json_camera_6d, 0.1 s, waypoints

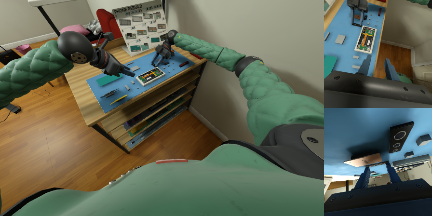R -53 -329 798, -61 75 27, 61 66 -43, 45. L -153 -171 511, 52 6 85, 62 66 -43, 38. Base. Camera 506, 0 -55 -83
{"right": {"position": [-0.053, -0.329, 0.798], "rotation": [0.501, 0.098, 0.860, 0.615, 0.659, -0.433], "gripper": 0.045}, "left": {"position": [-0.153, -0.171, 0.511], "rotation": [0.583, -0.753, -0.305, 0.620, 0.655, -0.432], "gripper": 0.038}, "base": [0.000, 0.000, 0.000]}

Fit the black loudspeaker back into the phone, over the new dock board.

{"right": {"position": [-0.054, -0.336, 0.785], "rotation": [0.504, 0.090, 0.859, 0.621, 0.654, -0.433], "gripper": 0.044}, "left": {"position": [-0.153, -0.171, 0.511], "rotation": [0.588, -0.749, -0.305, 0.616, 0.659, -0.431], "gripper": 0.038}, "base": [0.000, 0.000, -0.001]}
